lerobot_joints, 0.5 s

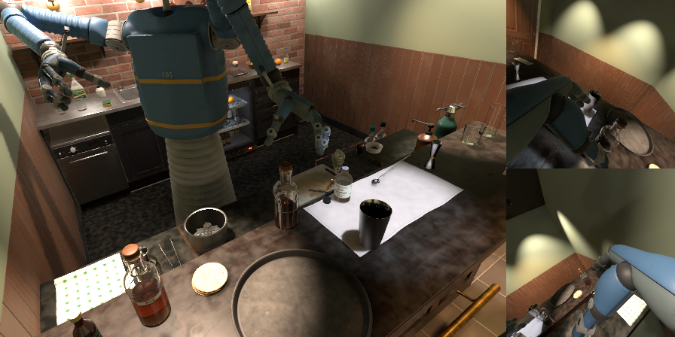R joints 131 60 45 134 6 18 -16, 592 -73 1481, 9 88 -47, 99 -4 12, 154, tips 26 -17 196, 37 167 199, 7 168 200, -22 168 194. L joints 128 8 -40 135 -8 64 95, 563 657 1294, 79 -8 -61, -9 -100 0, 147, tips 27 12 198, 37 -161 199, 7 -162 199, -22 -163 194. Torso joints 570. Camera 1479 757 1778, -81 -22 -54, -22 97 -6
{"right_j1.pos": 130.7, "right_j2.pos": 60.2, "right_j3.pos": 44.8, "right_j4.pos": 134.1, "right_j5.pos": 6.5, "right_j6.pos": 18.4, "right_j7.pos": -15.6, "right_grip.pos": 100, "right_thumb_x.pos": 26.3, "right_thumb_y.pos": -17.3, "right_thumb_z.pos": 196.4, "right_index_x.pos": 37.1, "right_index_y.pos": 167.0, "right_index_z.pos": 198.5, "right_middle_x.pos": 7.0, "right_middle_y.pos": 167.8, "right_middle_z.pos": 199.6, "right_ring_x.pos": -22.1, "right_ring_y.pos": 168.4, "right_ring_z.pos": 193.7, "left_j1.pos": 128.5, "left_j2.pos": 7.9, "left_j3.pos": -39.8, "left_j4.pos": 134.7, "left_j5.pos": -8.4, "left_j6.pos": 63.6, "left_j7.pos": 94.8, "left_grip.pos": 96, "left_thumb_x.pos": 26.6, "left_thumb_y.pos": 11.6, "left_thumb_z.pos": 197.7, "left_index_x.pos": 37.0, "left_index_y.pos": -161.0, "left_index_z.pos": 199.4, "left_middle_x.pos": 7.1, "left_middle_y.pos": -161.9, "left_middle_z.pos": 199.5, "left_ring_x.pos": -21.9, "left_ring_y.pos": -162.6, "left_ring_z.pos": 193.6, "t1.pos": 570.2}

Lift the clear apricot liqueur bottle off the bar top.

{"right_j1.pos": 130.9, "right_j2.pos": 60.3, "right_j3.pos": 44.7, "right_j4.pos": 134.2, "right_j5.pos": 6.5, "right_j6.pos": 18.3, "right_j7.pos": -15.7, "right_grip.pos": 100, "right_thumb_x.pos": 26.3, "right_thumb_y.pos": -17.3, "right_thumb_z.pos": 196.4, "right_index_x.pos": 37.1, "right_index_y.pos": 167.0, "right_index_z.pos": 198.5, "right_middle_x.pos": 7.0, "right_middle_y.pos": 167.8, "right_middle_z.pos": 199.6, "right_ring_x.pos": -22.1, "right_ring_y.pos": 168.4, "right_ring_z.pos": 193.7, "left_j1.pos": 121.2, "left_j2.pos": 9.4, "left_j3.pos": -35.9, "left_j4.pos": 127.5, "left_j5.pos": -3.6, "left_j6.pos": 61.0, "left_j7.pos": 93.9, "left_grip.pos": 96, "left_thumb_x.pos": 26.5, "left_thumb_y.pos": 11.6, "left_thumb_z.pos": 197.8, "left_index_x.pos": 37.1, "left_index_y.pos": -161.5, "left_index_z.pos": 199.7, "left_middle_x.pos": 7.1, "left_middle_y.pos": -161.7, "left_middle_z.pos": 199.5, "left_ring_x.pos": -22.0, "left_ring_y.pos": -162.3, "left_ring_z.pos": 193.7, "t1.pos": 570.3}
